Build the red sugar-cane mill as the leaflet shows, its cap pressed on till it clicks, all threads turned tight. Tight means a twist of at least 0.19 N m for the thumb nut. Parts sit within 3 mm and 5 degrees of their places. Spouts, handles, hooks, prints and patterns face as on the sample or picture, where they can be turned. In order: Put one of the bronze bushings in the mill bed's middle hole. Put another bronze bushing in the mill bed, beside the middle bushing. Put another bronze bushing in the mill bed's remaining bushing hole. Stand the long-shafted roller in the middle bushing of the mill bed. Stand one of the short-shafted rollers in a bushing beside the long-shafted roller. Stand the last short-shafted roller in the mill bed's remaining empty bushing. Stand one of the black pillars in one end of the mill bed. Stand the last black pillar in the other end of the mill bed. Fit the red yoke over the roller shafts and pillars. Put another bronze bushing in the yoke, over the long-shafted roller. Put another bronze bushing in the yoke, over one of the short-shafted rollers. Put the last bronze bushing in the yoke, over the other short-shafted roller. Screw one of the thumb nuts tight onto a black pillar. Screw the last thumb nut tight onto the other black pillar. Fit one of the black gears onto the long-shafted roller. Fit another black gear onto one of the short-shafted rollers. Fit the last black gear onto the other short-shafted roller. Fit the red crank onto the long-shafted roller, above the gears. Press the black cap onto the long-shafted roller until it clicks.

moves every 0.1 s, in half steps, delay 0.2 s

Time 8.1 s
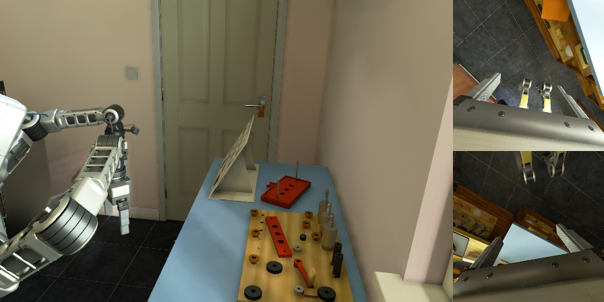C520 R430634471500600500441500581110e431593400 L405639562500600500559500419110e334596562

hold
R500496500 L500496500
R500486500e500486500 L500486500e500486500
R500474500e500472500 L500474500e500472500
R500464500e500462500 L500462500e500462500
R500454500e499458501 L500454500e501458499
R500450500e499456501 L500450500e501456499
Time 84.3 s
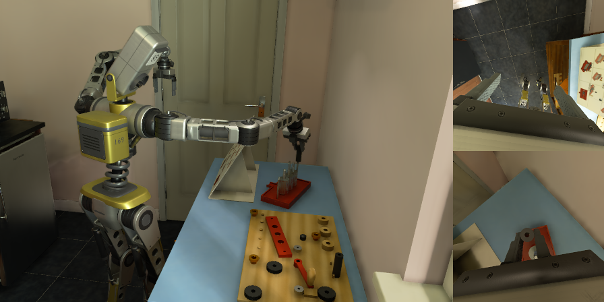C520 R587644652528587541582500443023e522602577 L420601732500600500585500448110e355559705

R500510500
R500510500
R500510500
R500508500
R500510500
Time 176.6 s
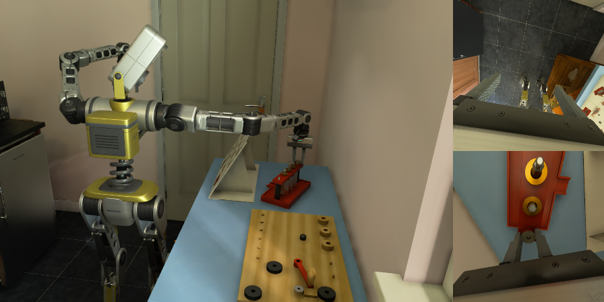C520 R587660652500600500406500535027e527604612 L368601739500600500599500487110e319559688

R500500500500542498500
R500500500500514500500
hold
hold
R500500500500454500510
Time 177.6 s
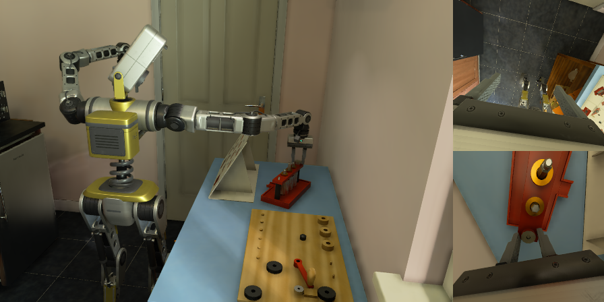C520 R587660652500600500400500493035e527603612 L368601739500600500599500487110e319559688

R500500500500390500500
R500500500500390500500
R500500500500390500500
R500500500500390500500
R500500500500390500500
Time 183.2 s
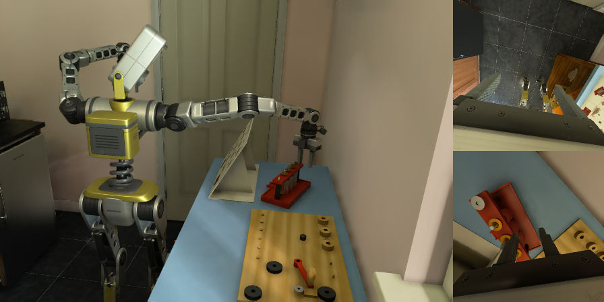C520 R589652618500600501568500426042e522580596 L368601739500600500599500487110e319559688

R501506482
hold
R500500500500500500500
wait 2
B497500500
B487500501
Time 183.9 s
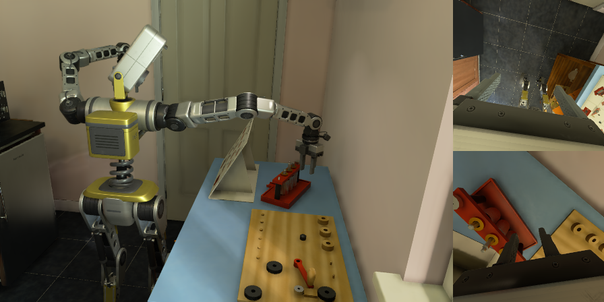C520 R589654613500600500563500422042e521580594 L368601739500600500599500487110e319559688

B472500501
B459500501
B449500502
B443500502
B440500502
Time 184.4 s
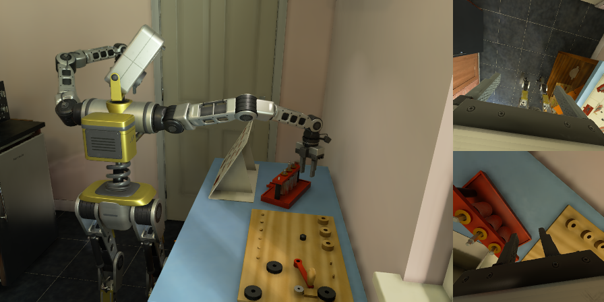C520 R587654600500600500563500422042e519580578 L366601726500600500599500487110e316559671

B442500502
B447500502
B456500502
B468500501
B482500501
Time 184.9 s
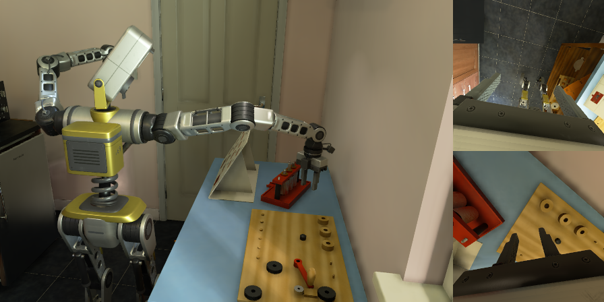C520 R583654570500600500564500423042e515580549 L360600694500600500599500488110e312559640

B495500497
B501500485
B501500468
R501502496 L502498498 B500500452
R501500492 L504498496 B500500442
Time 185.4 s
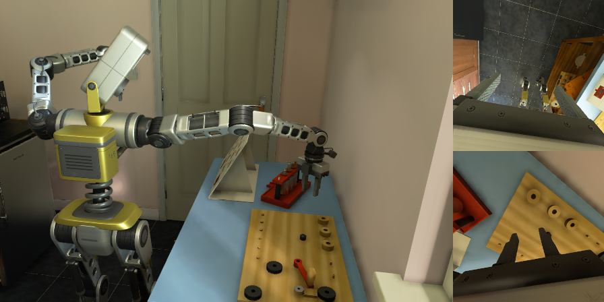C520 R582654559500600500561500421042e514580539 L363601689500600500599500485110e315559639

B500500440
B499500445
B499500456
B500500472
R500500504 L498500500
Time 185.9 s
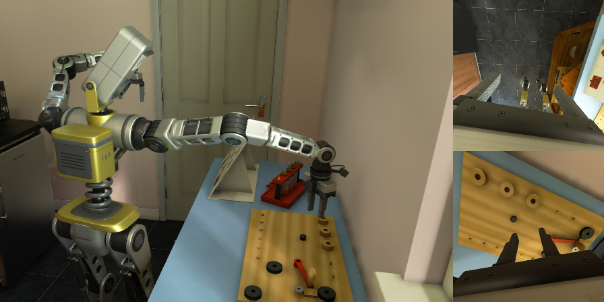C520 R578654518500600500544500410042e507580513 L391601691500600500594500465110e333559653

R501500508 L496500502
hold
hold
hold
hold
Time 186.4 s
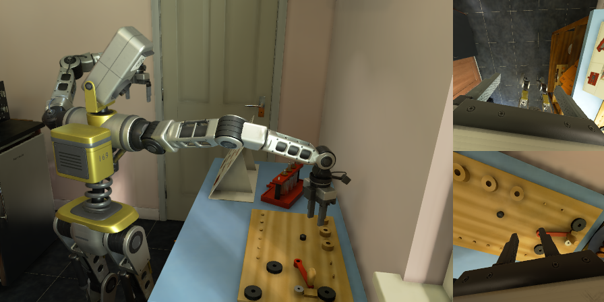C520 R576654513500600500541500409042e507580512 L395601691500600500592500462110e335559654

hold
R489498477500508500500
R480500452500518500500
R472512431500528500500
R466530417500534500500
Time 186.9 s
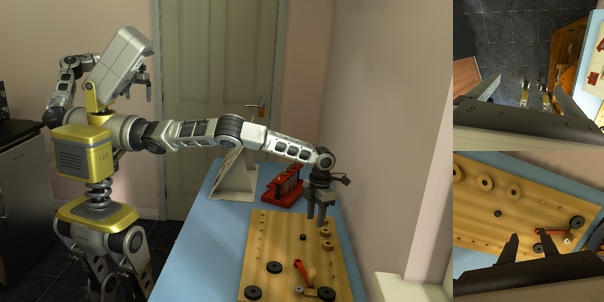C520 R574654507500600500535500406042e505579510 L395601691500600500592500462110e335559654

R464540412500536500500
R463542410500536500500
R464542410500536500500
R464544412500536500500
R467552419500534500500
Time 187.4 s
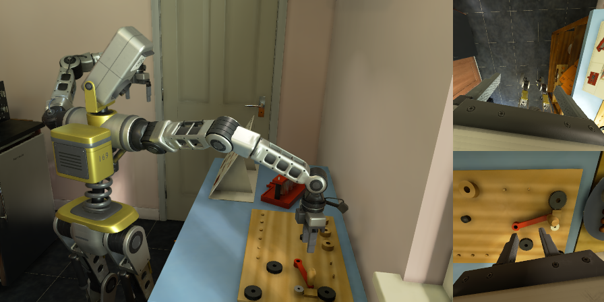C520 R565664483500600500502500400042e501581503 L395601691500600500592500462110e335559654

R472558429498530500500
R481558454498518502500
R492552479498506502500
R497532494
hold
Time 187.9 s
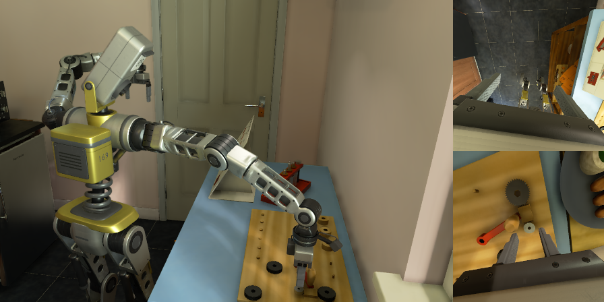C520 R559679468500600501480501402042e501594500 L395600691500600500592500462110e335559654

hold
hold
R502512500e493514495
R502524500e495526494
R500528500e498524496
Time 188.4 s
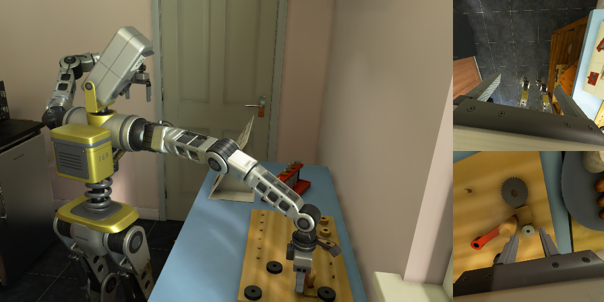C520 R559681468500600500480500402042e501596500 L395601691500600500592500462110e335559654

R500524500e498522498 Le502502502
R500514498
hold
hold
R500500502500500498460
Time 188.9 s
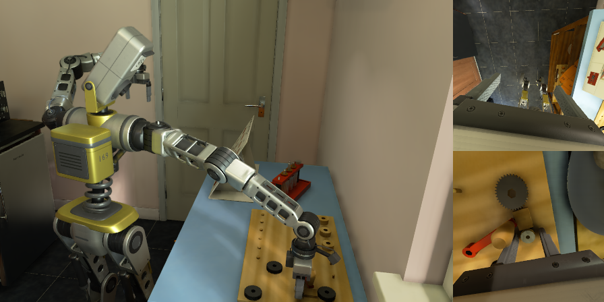C520 R559686468500600500480500402042e501602500 L395600691500600500592500462110e335559654

R500500502500500498460
R500500500500500500467
R500500500
hold
hold
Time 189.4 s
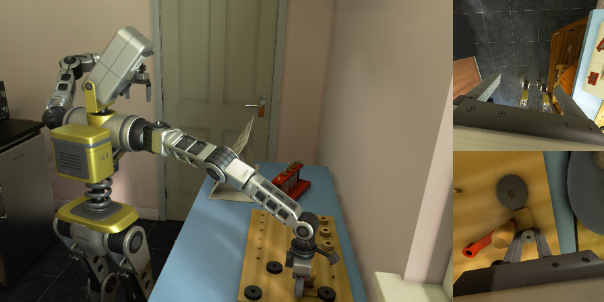C520 R559686468500600500480500402027e501601500 L395601691500600500592500462110e335559654

R499474506e493474491 Le498500500
R500448518e482444486
R499442548e483428488
R501448580500498500500e483424496
R503460600500496500500
R502472606502496500500
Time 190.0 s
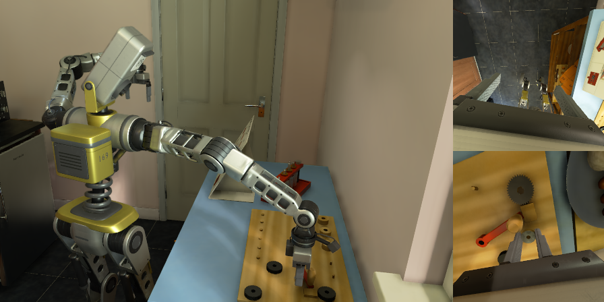C520 R558676476500600500480500402027e497587497 L395601691500600500592500462110e335559654

R501480611502496500500
R501482611
R500482609500498500500
R500482609500496502500e510486519
R500482609502496502500
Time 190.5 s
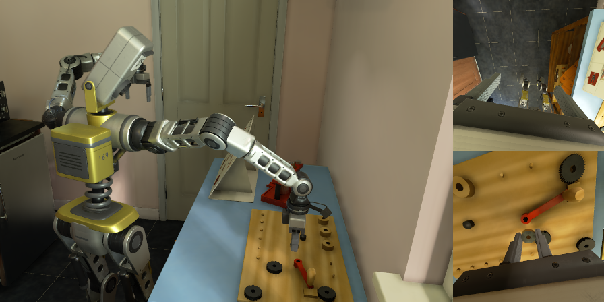C520 R559669505501600499484499401027e498574503 L395601691500600500592500462110e335559654

R500482609502496500500
R500482609
R500482609500498500500e520514520
R500482609500496500500
R502482608502496500500
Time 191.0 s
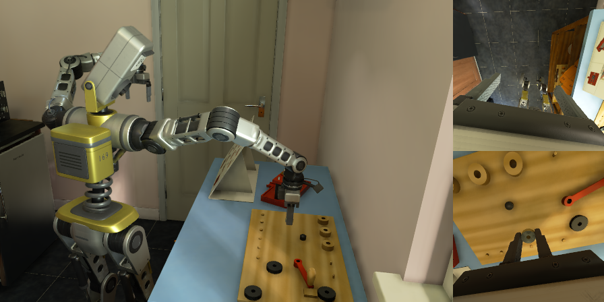C520 R559664535500600499487499401027e502574509 L395601691500600500592500462110e335559654

R500484607
R500482609500498500500
R500482609500496500500
R503482610500496500500
R503484610502496500500
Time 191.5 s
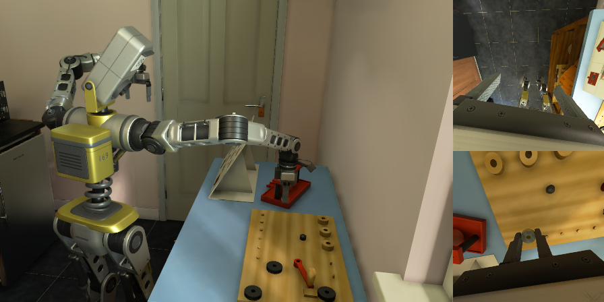C520 R559659565500600499490499401027e511585518 L395600691500600500592500462110e335559654

R502486608502496500500e528626573
R502488608e522614600
R500492609500496498500
R499498593
R500504568
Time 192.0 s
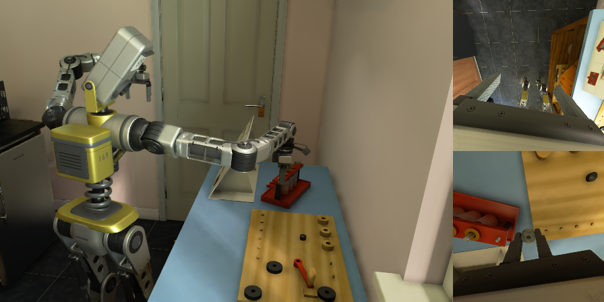C520 R559655595500600500493500400027e518613540 L395601691500600500592500462110e335559654

R500504538
R501502512500498500500
hold
hold
hold
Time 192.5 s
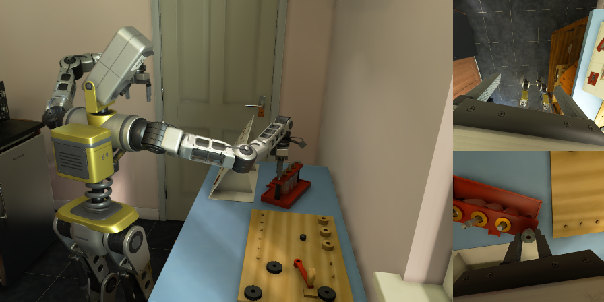C520 R559656607500600499495499400027e517616551 L395600691500600500592500462110e335559654

R500504500
R500508498
R500510498
R500510500
R500508500
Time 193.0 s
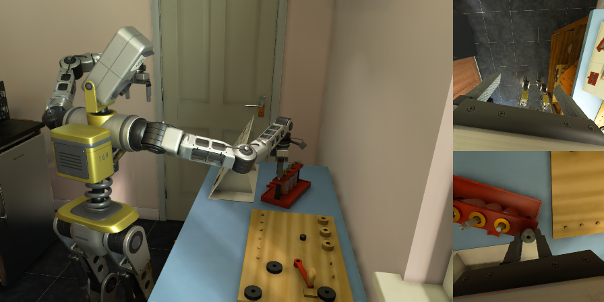C520 R559657607500600499495499400027e517617550 L395601691500600500592500462110e335559654

R500510500
R500508500
R500508500
hold
hold
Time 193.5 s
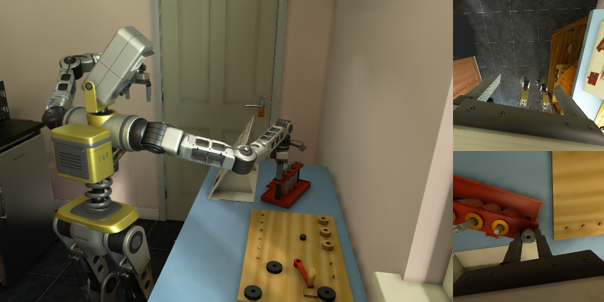C520 R559659607500600500495500400027e517617550 L395601691500600500592500462110e335559654

hold
R500504498500542500500
R500504498500584500500
R500504500500598500500
R500502500500598500500
R500502498500598500500
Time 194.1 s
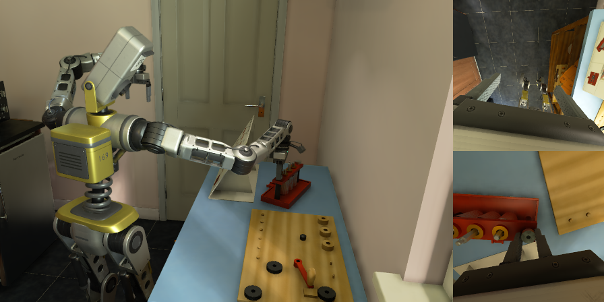C520 R559659607500600500457500410026e517618550 L395601691500600500592500462110e335559654

R500502498500600498500
R500502498500600498500
R500502498500598500500
R500500498500598500500e495516507
R500500498500592498500
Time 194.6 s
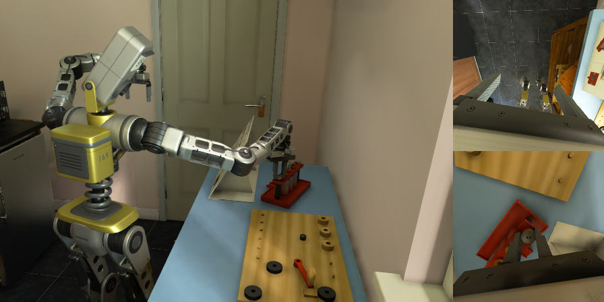C520 R559659607500600500402500481026e517620551 L395601691500600500592500462110e335559654

R500500498500558498500
hold
hold
hold
R500500498500454500510
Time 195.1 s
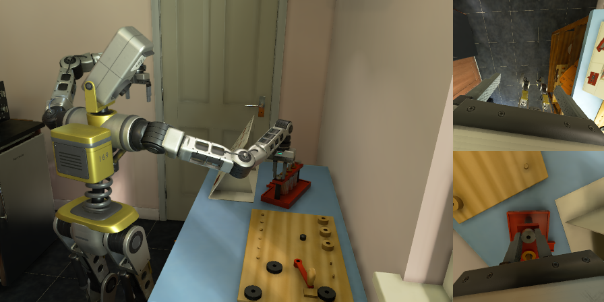C520 R559659607500600500406500534026e516622552 L395601691500600500592500462110e335559654

R500500498500408500508
R500500500500390498500
R500500502500388498500
R500500500500390500500
R500498500500390502500
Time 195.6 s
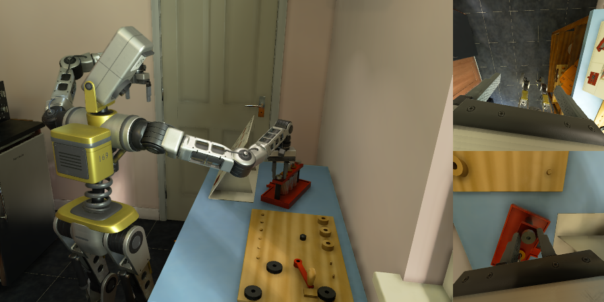C520 R559659607500600500405500470034e517620551 L395600691500600500592500462110e335559654

R500500500500390500500
R500500500500390500500
R500500500500390500500
R500500500500390500500
R500500500500390500500
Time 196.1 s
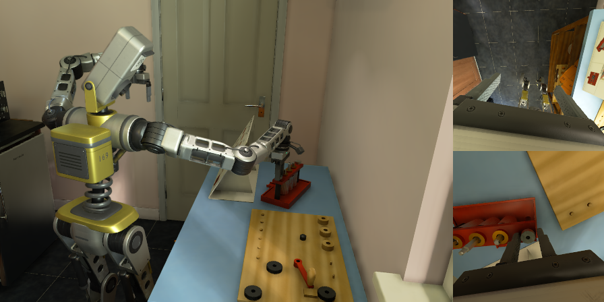C520 R559659607500600500478500402034e517617550 L395601691500600500592500462110e335559654

R500500500500390500500
R500500500500390500500
R500500500500390500500
R500500500500390502500
R500500500498390502500
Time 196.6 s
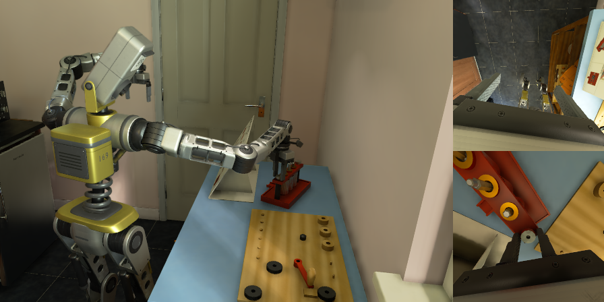C520 R559659607501600500573500432034e518615549 L395601691500600500592500462110e335559654

R502500500500390500500
R500500500500390500500
R500498500500392500500
R500500500500390500500
R500500500500390500500
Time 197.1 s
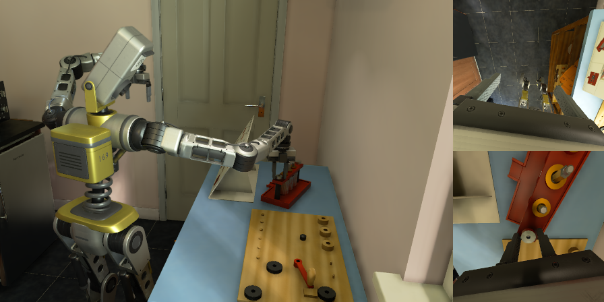C520 R559659607500600500596500529034e518614548 L395600691500600500592500462110e335559654

R500500500500390502500
R500500500500390502500
R500500502500390500500
R500500500500390500500
R500500500500390500500
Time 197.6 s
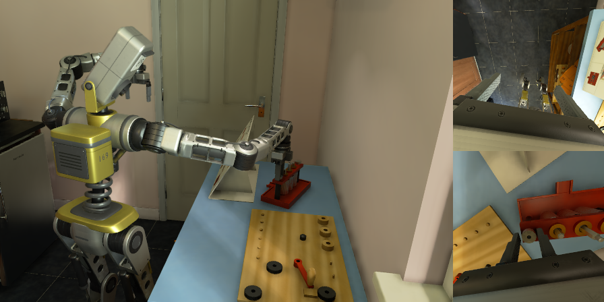C520 R559659607500600500524500597034e518612548 L395601691500600500592500462110e335559654

R500500500500390500500
R500500500498398500500
R500500500500436500500
R500500500500478500500
hold
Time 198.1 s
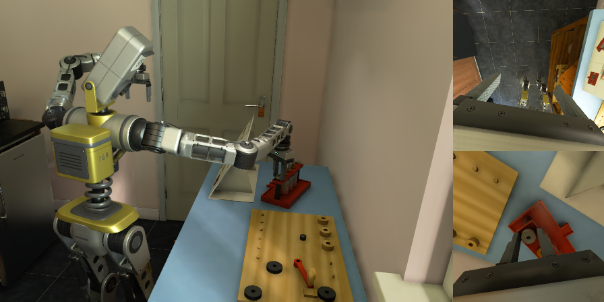C520 R559659607500600500433500574034e518612548 L395601691500600500592500462110e335559654

hold
R500500500500546500485
R500500500500592500500
R500500500500608500500
R500500500500610500500
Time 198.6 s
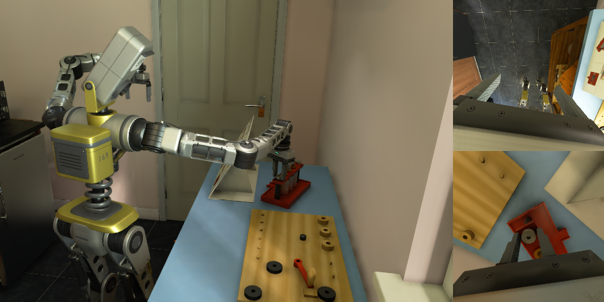C520 R559659607500600500449500586026e518612548 L395601691500600500592500462110e335559654

R500500500500610500500
R500500498500610498500
R500500498500608498500
R500500498500608500500
R500500498500610500500e498512504
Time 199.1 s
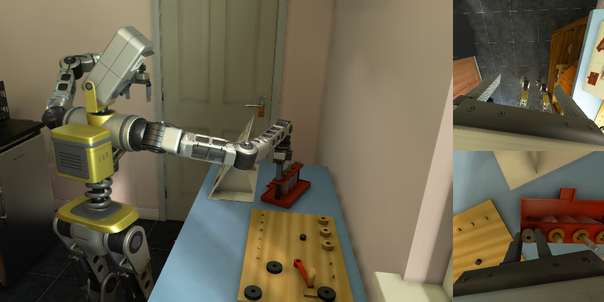C520 R559659607500600500548500588026e518613548 L395601691500600500592500462110e335559654

R500500498500610498500
R500500498500610498500
R500500498500610500500
R500502498500610498500
R500502498500610498500
